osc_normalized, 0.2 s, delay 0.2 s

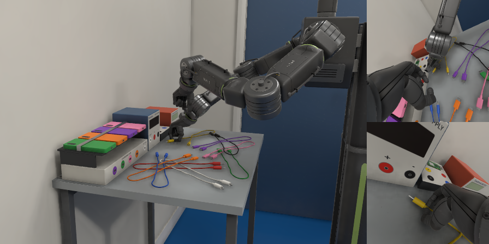R 606 31 817, 12 13 -98, 85 -53 4, 0, tips 15 30 90, 16 45 92, 6 37 57, -8 34 51, -18 33 46. L 512 184 981, 0 0 -100, -59 81 0, 6, tips 15 -26 91, 15 -52 92, 5 -37 62, -8 -34 55, -18 -33 50. Base. Camera 174 1392 1255, 27 -93 -24, -96 -28 1

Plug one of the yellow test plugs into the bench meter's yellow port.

[0.003, -0.003, 0.037, 0.000, 0.000, 0.000, 1.00, -0.006, 0.006, -0.006, 0.000, 0.000, 0.000, 0.000, 0.006, -0.007, 0.000, 0.006, -0.012, -0.002, 0.000, -0.007, 0.000, 0.000, 0.000, 0.000, 0.000, 0.000, 0.85, 0.000, 0.000, 0.000, 0.000, 0.000, 0.000, 0.000, 0.000, 0.000, 0.000, 0.000, 0.000, 0.000, 0.000, 0.000, 0.000, 0.000, 0.000]
